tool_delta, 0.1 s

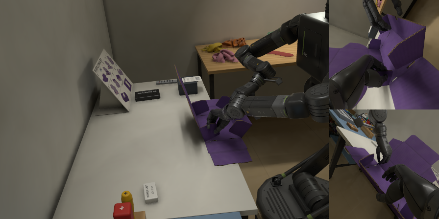R 296 671 1246, -30 94 -17, -81 -34 -48, 51, tips 15 14 124, 21 79 125, 4 80 125, -13 80 121, -28 82 109. L 157 696 1123, -41 91 7, 7 10 -99, 0, tips 15 -45 122, 22 -58 127, 4 -57 126, -12 -57 121, -26 -39 104. Base. Camera 1546, -4 45 89, 100 10 0

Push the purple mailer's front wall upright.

R500516506488500499499t500500500i500499500m500500500r500500500l500500500 L512501513497506503500t502490496i498516494m500506497r500502499l499488505 B500500500
